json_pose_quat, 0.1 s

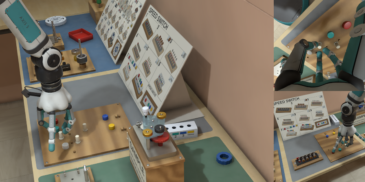R 473 166 846, 0 0 -100, 100 -8 0, 21, tips 0 -18 147, 112 -36 129, 11 15 147, -10 15 146, -111 -36 131. Camera 335 -1027 1642, 28 82 -50, 93 -35 -6
{"arm": {"position": [0.473, 0.166, 0.846], "rotation": [0.001, 0.735, 0.678, 0.000], "gripper": 0.021, "thumb": [0.000, -0.018, 0.147], "index": [0.112, -0.036, 0.129], "middle": [0.011, 0.015, 0.147], "ring": [-0.010, 0.015, 0.146], "little": [-0.111, -0.036, 0.131]}}

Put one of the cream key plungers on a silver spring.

{"arm": {"position": [0.473, 0.166, 0.839], "rotation": [0.001, 0.735, 0.678, 0.001], "index": [0.112, -0.036, 0.130], "little": [-0.113, -0.037, 0.129]}}
